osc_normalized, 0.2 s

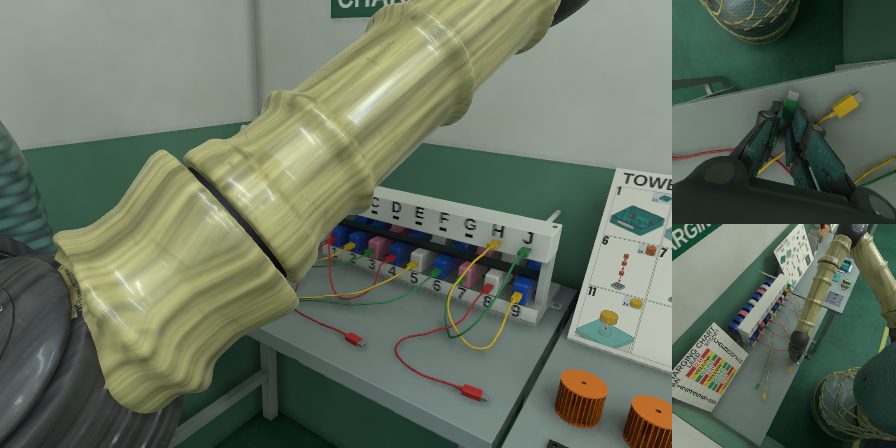R 546 -23 20, 0 0 -100, 61 79 1, 15. Base. Camera -48 -472 435, 84 42 -34, 46 -89 2

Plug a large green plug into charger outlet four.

[0.007, -0.012, 0.032, 0.000, 0.000, 0.000, 0.86, 0.000, 0.000, 0.000]
